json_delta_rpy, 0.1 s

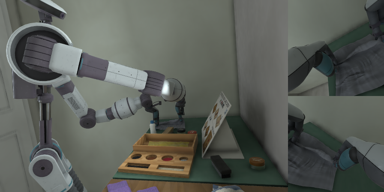R 831 189 46, 1 -1 -100, 62 78 0, 0, tips 20 47 153, 26 65 155, 9 56 79. L 676 302 19, 5 -3 -100, -58 -82 -1, 0, tips 22 -44 152, 25 -72 153, 9 -54 87. Base. Camera 72 -1059 475, 36 92 -15, 92 -38 -13

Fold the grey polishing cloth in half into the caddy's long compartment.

{"left": {"position": {"x": -0.5, "y": -0.6, "z": -0.3}, "grip": 0.21, "thumb": {"thumb_x": 0.1, "thumb_y": 2.6, "thumb_z": -0.3}, "index": {"index_x": -0.4, "index_y": -2.8, "index_z": -0.4}, "middle": {"middle_x": 0.0, "middle_y": 0.4, "middle_z": 1.1}}}
